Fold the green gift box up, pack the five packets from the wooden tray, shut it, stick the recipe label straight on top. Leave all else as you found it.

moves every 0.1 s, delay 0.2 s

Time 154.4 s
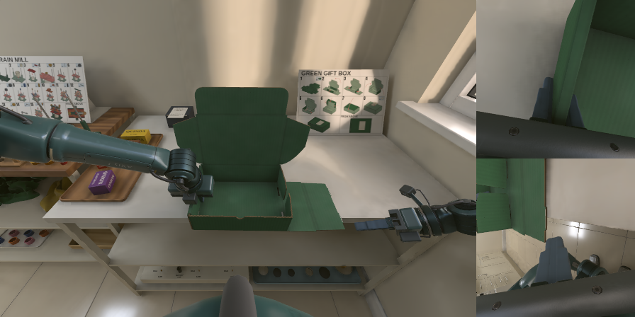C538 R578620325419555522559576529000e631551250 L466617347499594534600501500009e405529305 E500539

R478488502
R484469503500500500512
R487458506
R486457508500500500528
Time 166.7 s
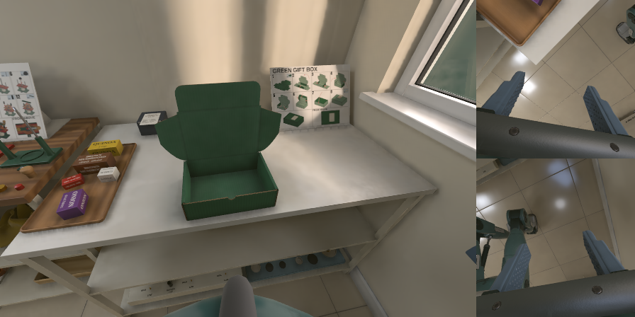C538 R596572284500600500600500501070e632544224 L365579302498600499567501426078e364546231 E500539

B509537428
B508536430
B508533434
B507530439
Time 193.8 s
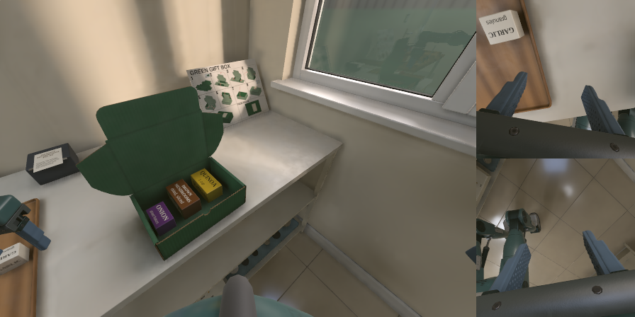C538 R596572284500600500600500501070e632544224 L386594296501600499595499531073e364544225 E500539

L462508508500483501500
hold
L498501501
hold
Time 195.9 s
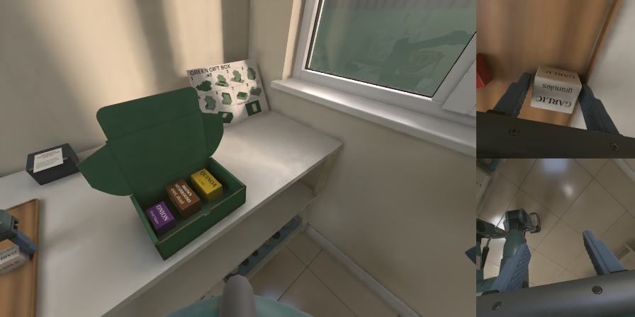C538 R596572284500600500600500501070e632544224 L363616299500600500577500564061e364543227 E500539

hold
L500500500500500500497
hold
L500500500500500500497
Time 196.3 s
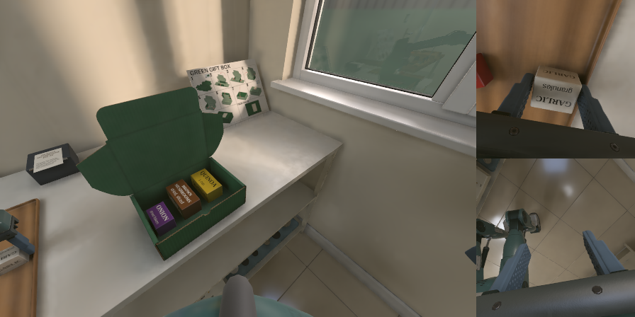C538 R596572284500600500600500501070e632544224 L363616299500600500577500564058e364543227 E500539

hold
L500500500500500500497
hold
L500500500500500500497
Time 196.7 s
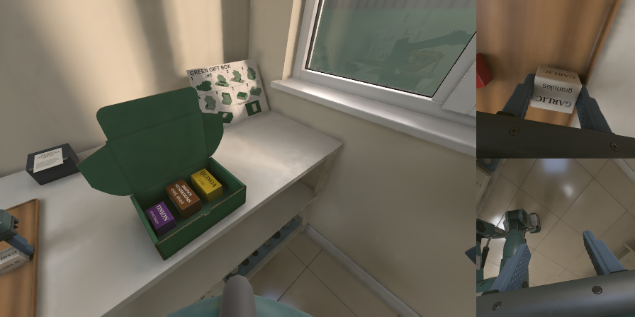C538 R596572284500600500600500501070e632544224 L363616299500600500577500564052e364543227 E500539

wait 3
L501477500e501505494
L506456499
L523455495
L541467492
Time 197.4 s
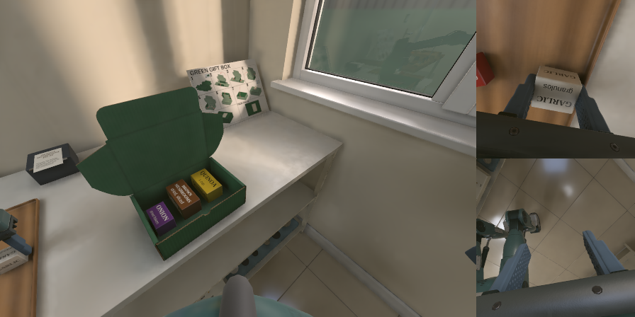C538 R596572284500600500600500501070e632544224 L364612299500600500577500564049e364543226 E500539

L554478490
L559485489499500499500
L561487488497499498500
L562488489496499498500
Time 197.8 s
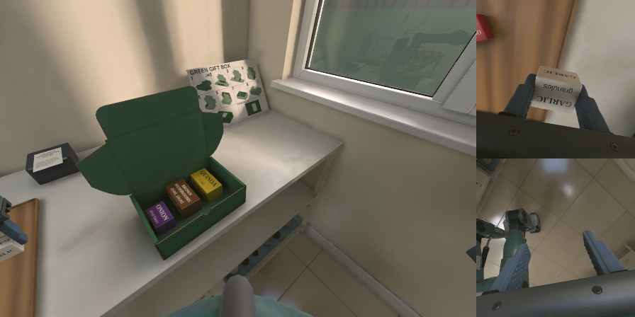C538 R596572284500600500600500501070e632544224 L379597297500600500577500564049e365543223 E500539

L562489496496500498500
L562491505
L560494516e505486562
L558497524e511483570
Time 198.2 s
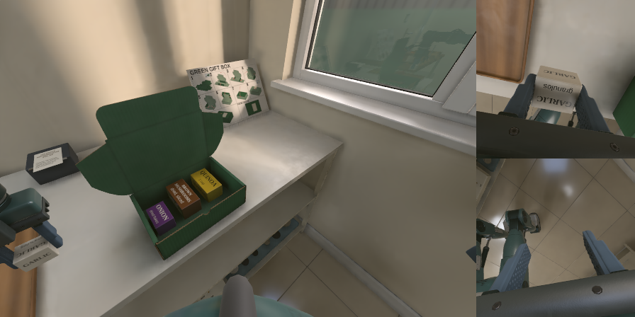C538 R596572284500600500600500501070e632544224 L408591294502600496576501565049e363540239 E500539

L556498530501500500500e519479572
L554499534503500500500e527482569
L553500536503500500500
L553500537502499500500
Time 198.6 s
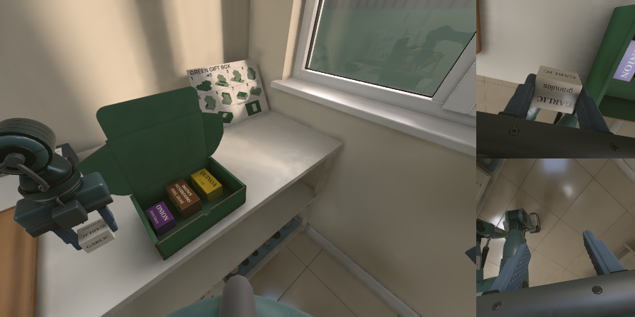C538 R596572284500600500600500501070e632544224 L429590303501600496576502565049e368534261 E500539

L553500537502499500500
L553500537
L552500537501500500500
L552501537
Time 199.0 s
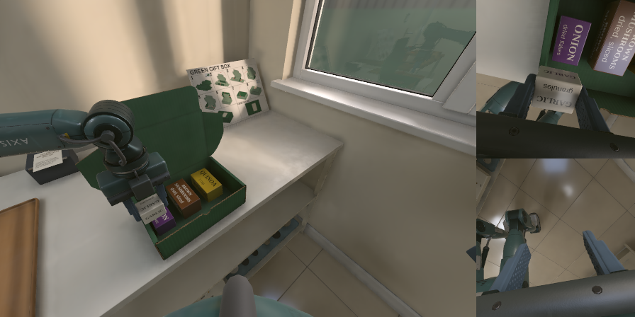C538 R596572284500600500600500501070e632544224 L451589319500600499576501565049e383529288 E500539

L552501537
L550504536e552500527
L540518528
L527535519
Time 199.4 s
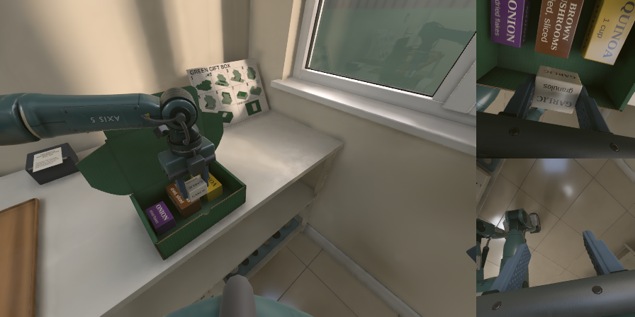C538 R596572284500600500600500501070e632544224 L472589334499600499576501565049e404529305 E500539

L513548511
L504550505
L500543501
L500531500501500499510
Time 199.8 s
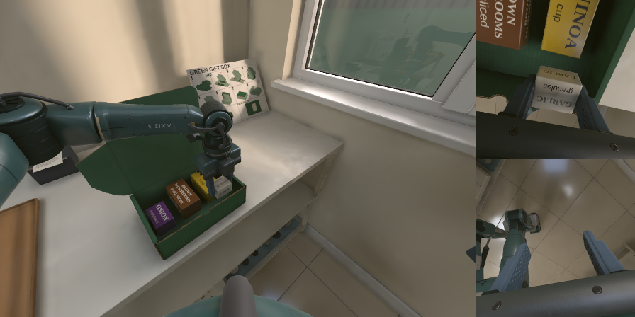C538 R596572284500600500600500501070e632544224 L485602343499600499576501565049e419535311 E500539

L500517500
hold
hold
hold
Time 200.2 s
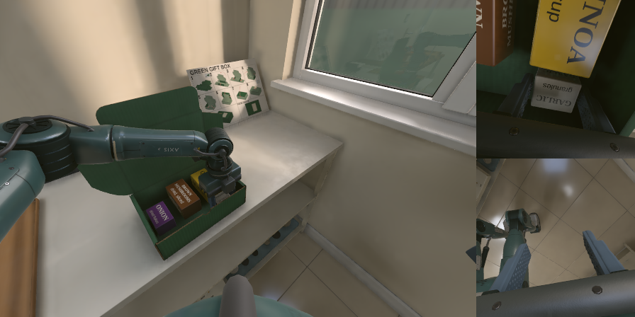C538 R596572284500600500600500501070e632544224 L485616343500600500576500565059e420542312 E500539

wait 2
L500477500
L500455500
L499444499
L495449496499500500516
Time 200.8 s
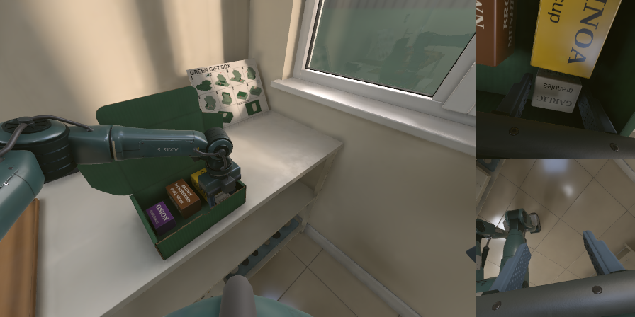C538 R596572284500600500600500501070e632544224 L485609343500600500576499565059e418537311 E500539

L480461486499498500500
L464477475500496501500e461483482
L453490468500496501500
L449497465499496500500
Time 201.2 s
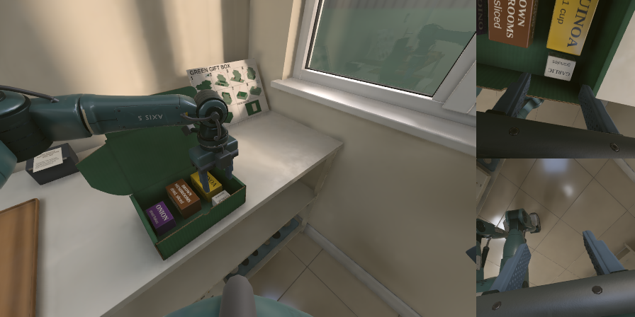C538 R596572284500600500600500501070e632544224 L481592341500600500575500566069e413530309 E500539

L448501464499495500500
L449501464499495500500
L449501463498495500500
L448501463498495500500
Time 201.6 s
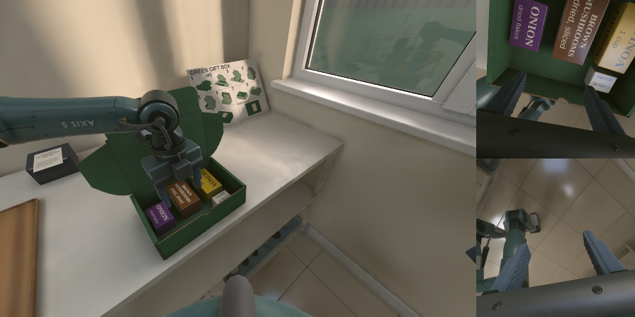C538 R596572284500600500600500501070e632544224 L461589326500600500571499571075e392528296 E500539

L448501463498495500500
L448501464497495499500
L447502465497496499500
L447502466497496500500
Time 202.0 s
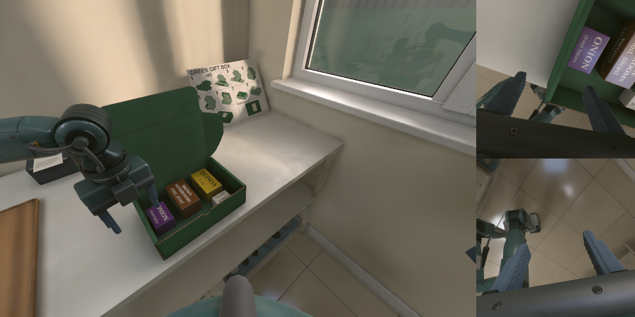C538 R596572284500600500600500501070e632544224 L439589310501600499565500576075e373532274 E500539

L445503469498495500500
L443504473499495500500
L441506478500495501500e502518436
L440507483501495502500e506518444
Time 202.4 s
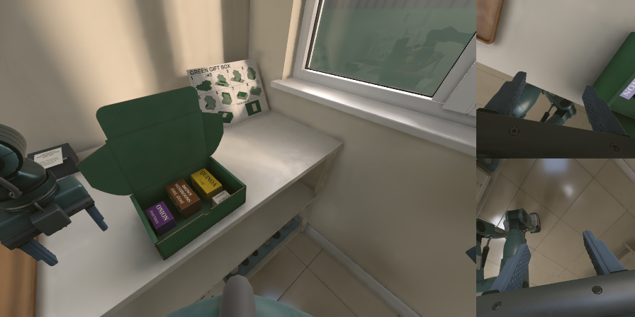C538 R596572284500600500600500501070e632544224 L417589296503600496560501580075e364539244 E500539

L439509487502495502500e509514453
L437510490502495502500e510510463
L437510491501495502500e509509472
L438510492501495502500
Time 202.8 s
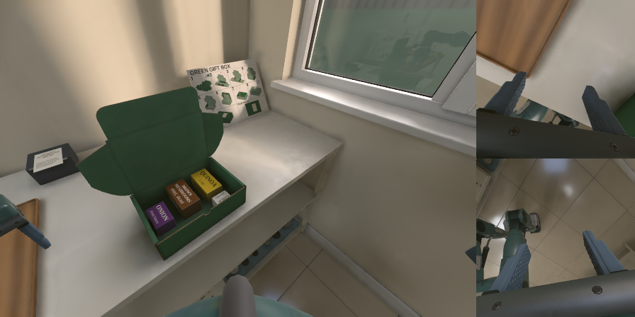C538 R596572284500600500600500501070e632544224 L392592288502600498554500584075e366546219 E500539

L438510492501496502500
L437510491501496501500
L437510491500495501500e500500499
L441509492500495501500e498502505
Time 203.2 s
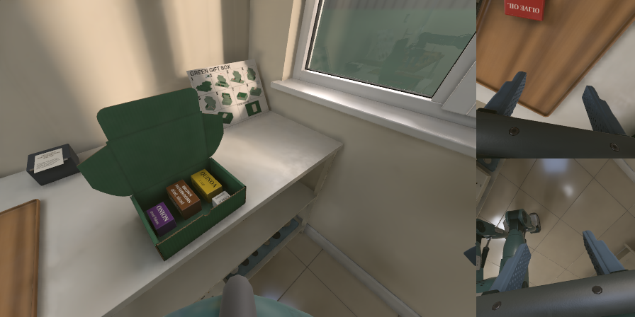C538 R596573284500600500600500501070e632544224 L366597284501600500548500588075e369549209 E500539

L463505496
L486502499
hold
hold
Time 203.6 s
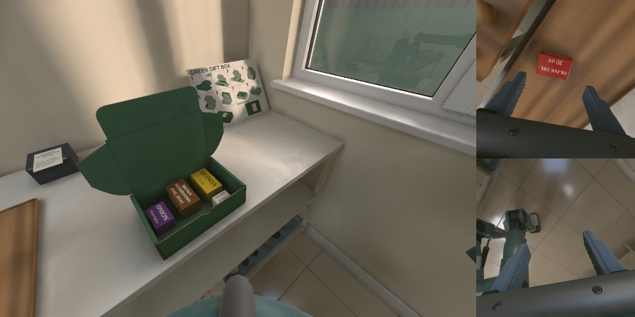C538 R596572284500600500600500501070e632544224 L344600280501600500542499591075e369548210 E500539

hold
hold
L499518500500500500497
L499535499
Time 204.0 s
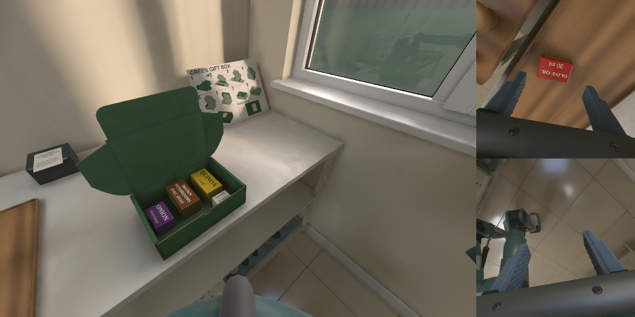C538 R596572284500600500600500501070e632544224 L343600280500600500542500591075e369548210 E500539

L499539498e500503501
L500532499
L500519500
hold
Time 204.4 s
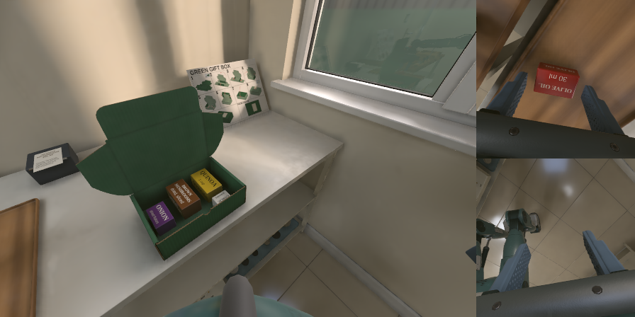C538 R596572284500600500600500501070e632544224 L343613280500600500543500591072e369548210 E500539

hold
L500499500500500500497
hold
L500500501500500500497
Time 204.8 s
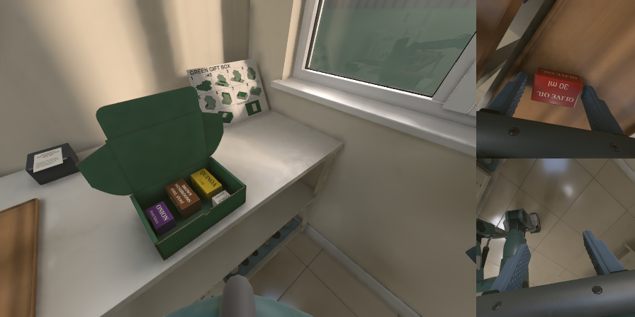C538 R596572284500600500600500501070e632544224 L343616279500600500543500591072e369549210 E500539

hold
L500500500500500500497
hold
L500500500500500500497
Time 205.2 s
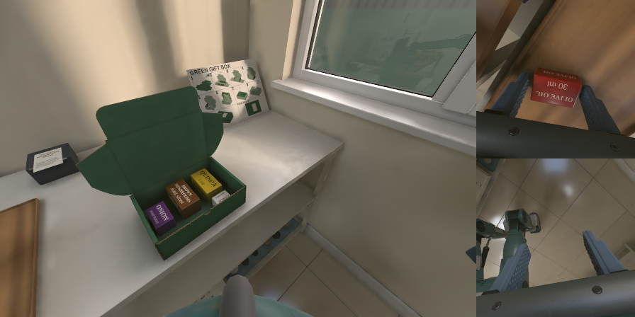C538 R596572284500600500600500501070e632544224 L343616280500600500543500591064e368549210 E500539

hold
L500500500500500500497
hold
L500500500500500500497
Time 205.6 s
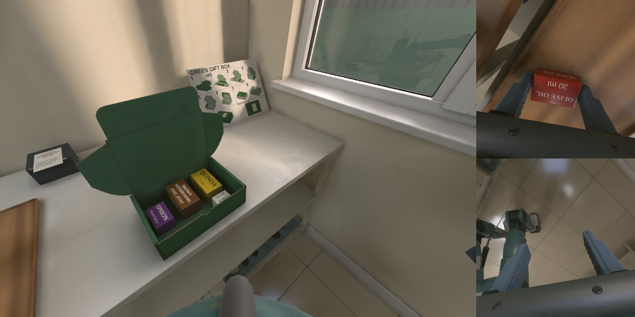C538 R596572284500600500600500501070e632544224 L343616280500600500543500591058e368549210 E500539

hold
L500500500500500500497
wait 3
L506478501
L516458504500501500500
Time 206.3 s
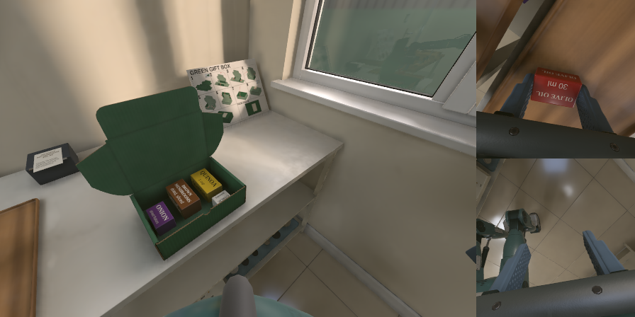C538 R596572284500600500600500501070e632544224 L343616280500600500543500590054e368549210 E500539

L535461508500503500500e501501498
L552476513500505500500e500503501
L561485516500506500500e497499509
L564487516499506500500e494496515
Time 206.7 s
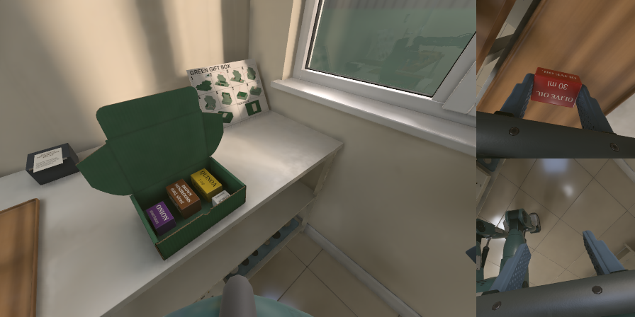C538 R596572284500600500600500501070e632544224 L350604282500600500544500590054e369548209 E500539

L565488515499506500500e493497522
L565488516500506500500
L564487517500506499500
L564488516500506499500
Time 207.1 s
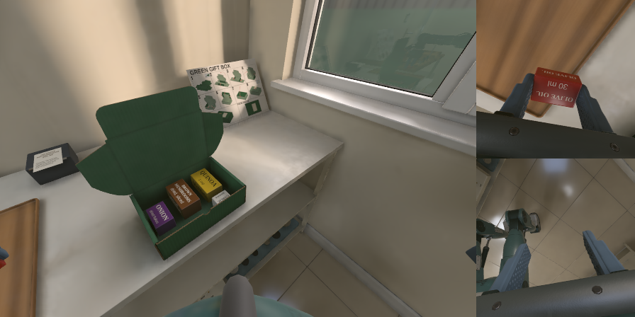C538 R596572284500600500600500501070e632544224 L377598288499600500552501586054e367548215 E500539

L565489518500506499500
L564491520500506499500
L563494524500506499500
L562496527500506499500
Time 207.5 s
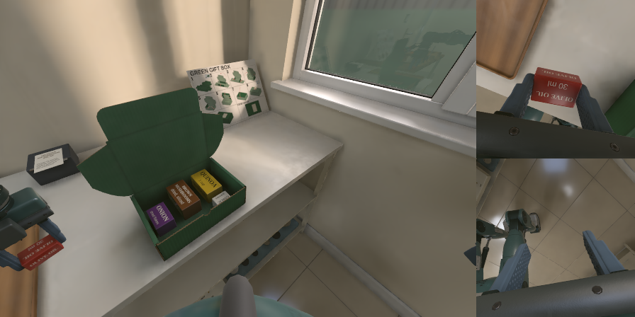C538 R596573284500600500600500501070e632544224 L407593297499600500560500580054e363540240 E500539

L561498530500506499500
L560500532500506499500e531482572
L560500532500506499500e538483567
L560500532500506500500
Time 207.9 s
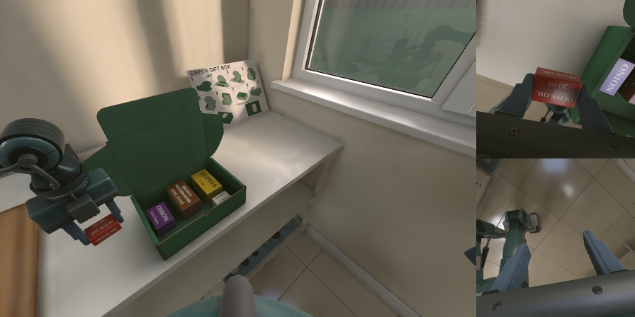C538 R596573284500600500600500501070e632544224 L429591307499600500566501575054e368534264 E500539

L560500532500506499500
L558503532501505499500
L549516527501504499500
L537532520500504499500
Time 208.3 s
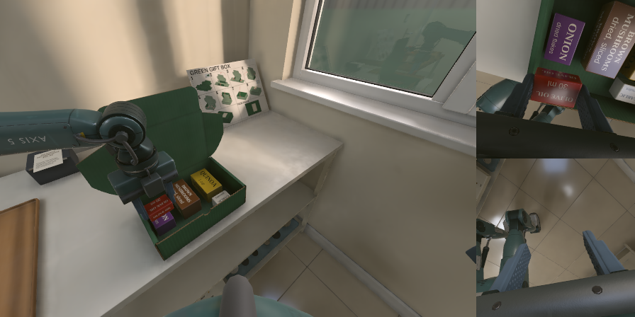C538 R596572284500600500600500501070e632544224 L454590321499600499572501569054e386528291 E500539

L520546512e523519517
L507552505
L501546501
L500534500501500500510
